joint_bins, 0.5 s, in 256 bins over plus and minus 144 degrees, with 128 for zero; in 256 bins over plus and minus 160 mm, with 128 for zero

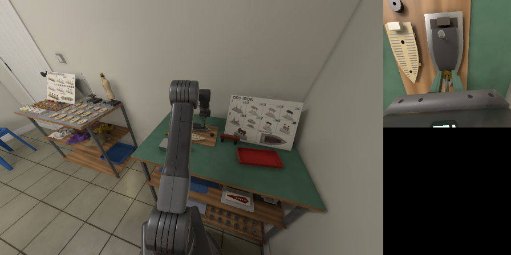R joints 24 54 50 0 76 -83, 632 -327 61, 0 0 -100, 85 -52 0, 22. Torso joints 346. Camera -84 -26 603, 77 -23 -60, -28 -96 0

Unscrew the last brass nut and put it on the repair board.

128 128 128 128 128 74 0 128
